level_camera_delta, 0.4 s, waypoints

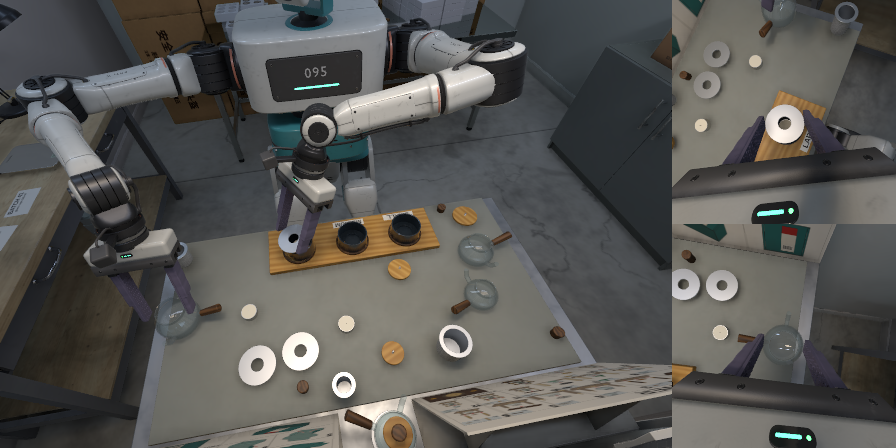R -353 564 236, 6 94 -34, -99 0 -16, 74. L -123 556 396, -31 92 -25, -63 0 78, 71. Base. Camera 648, -4 79 61, 100 4 0

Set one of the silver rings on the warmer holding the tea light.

L506513505505500494497 B500500500
